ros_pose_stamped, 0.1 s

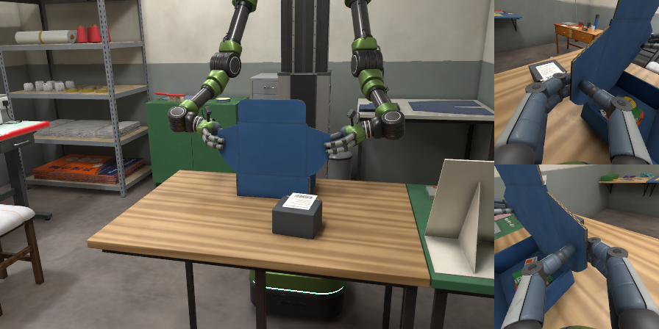R 632 -194 990, 69 68 -25, 70 -71 -1, 1, tips 0 -10 144, 12 7 146, -12 10 146. L 639 155 989, 67 -70 -25, -72 -69 1, 2, tips 0 11 144, 12 -6 146, -12 -9 146. Base. Camera 1974 222 1344, -93 -23 -30, -23 97 -2
right_pose: {position: {x: 0.6318, y: -0.1937, z: 0.9898}, orientation: {x: -0.733, y: -0.296, z: -0.565, w: 0.237}}
right_gripper: {position: 0.0013}
right_thumb: {thumb_x: 0.0000, thumb_y: -0.0099, thumb_z: 0.1443}
right_index: {index_x: 0.0115, index_y: 0.0066, index_z: 0.1460}
right_middle: {middle_x: -0.0115, middle_y: 0.0104, middle_z: 0.1460}
left_pose: {position: {x: 0.6395, y: 0.1550, z: 0.9888}, orientation: {x: 0.729, y: -0.307, z: 0.561, w: 0.242}}
left_gripper: {position: 0.0018}
left_thumb: {thumb_x: 0.0000, thumb_y: 0.0112, thumb_z: 0.1445}
left_index: {index_x: 0.0115, index_y: -0.0059, index_z: 0.1456}
left_middle: {middle_x: -0.0115, middle_y: -0.0094, middle_z: 0.1462}
base: {forward: 0.0000, left: 0.0000, turn_left: 0.000}

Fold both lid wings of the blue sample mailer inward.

right_pose: {position: {x: 0.6230, y: -0.1930, z: 0.9897}, orientation: {x: -0.736, y: -0.290, z: -0.567, w: 0.232}}
right_gripper: {position: 0.0000}
right_thumb: {thumb_x: 0.0000, thumb_y: 0.0006, thumb_z: 0.1396}
right_index: {index_x: 0.0115, index_y: -0.0002, index_z: 0.1426}
right_middle: {middle_x: -0.0115, middle_y: 0.0014, middle_z: 0.1422}
left_pose: {position: {x: 0.6309, y: 0.1546, z: 0.9887}, orientation: {x: 0.731, y: -0.304, z: 0.562, w: 0.240}}
left_gripper: {position: 0.0000}
left_thumb: {thumb_x: 0.0000, thumb_y: 0.0002, thumb_z: 0.1398}
left_index: {index_x: 0.0115, index_y: 0.0014, index_z: 0.1420}
left_middle: {middle_x: -0.0115, middle_y: -0.0006, middle_z: 0.1422}
base: {forward: 0.0000, left: -0.0001, turn_left: 0.000}
